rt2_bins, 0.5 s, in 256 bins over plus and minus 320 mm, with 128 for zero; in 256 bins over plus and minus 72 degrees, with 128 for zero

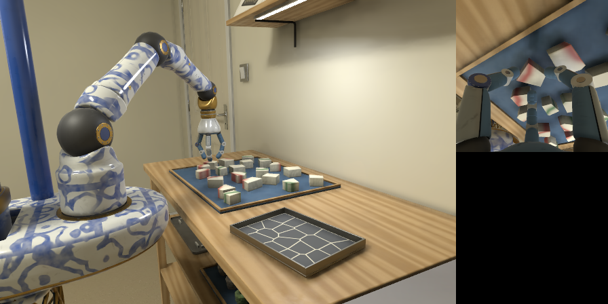R 490 379 55, 0 -1 -100, 54 -84 1, 45, tips 0 -31 146, 26 15 146, -26 15 146. Base. Camera 61 -760 310, 40 90 -19, 91 -41 -4

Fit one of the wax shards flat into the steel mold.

0 128 128 122 128 128 128 179 128 129 128 127 128 128 129 128 128 128 128 128
